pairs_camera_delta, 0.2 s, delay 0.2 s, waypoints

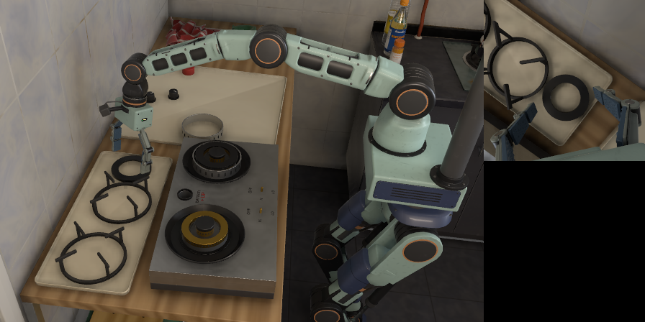R -320 -5 1484, -17 84 51, -71 -47 53, 126. Base. Camera 1785, 5 -78 -62

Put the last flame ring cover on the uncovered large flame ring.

position x=-1 y=+20 z=+14 | base forward=+0 left=+0 turn_left=+0.0
